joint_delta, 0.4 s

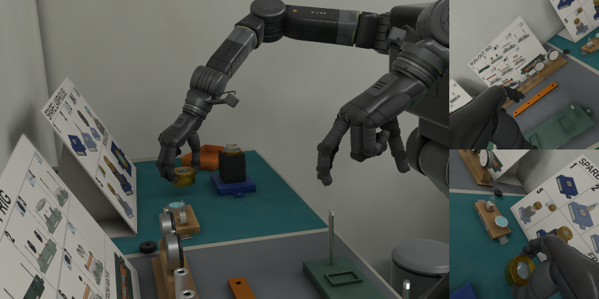R joints 103 26 -123 80 -95 30 -148, 604 -99 55, 0 0 -100, 87 50 0, 49, tips 14 14 124, 24 78 126, 6 78 125, -10 43 56, -22 42 51. L joints 22 69 11 116 69 -93 20, 411 430 215, 0 0 -100, -100 0 0, 96, tips 15 12 123, 23 -106 124, 6 -106 125, -10 -40 66, -21 -39 60. Torso joints 301. Base. Camera 746 1104 471, -19 -94 -29, -98 21 -4

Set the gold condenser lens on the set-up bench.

R462489495474476471505485t501516498i499492499m500493499r500500500l500500500 L498500502500500500500500t500500500i500500500m500500500r499499501l500500500 B500500500
